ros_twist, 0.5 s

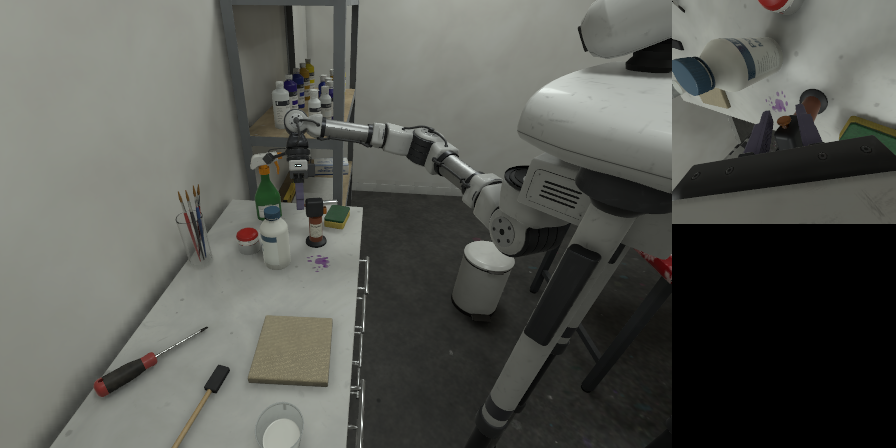R 737 214 991, -38 25 -89, 75 -48 -46, 33. Camera 55 643 1463, 64 -53 -56, -63 -78 1

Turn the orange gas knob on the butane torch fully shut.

twist: {linear: {x: 0.000, y: 0.000, z: 0.000}, angular: {x: 0.00, y: 0.00, z: 0.00}}
gripper: {position: 0.023}
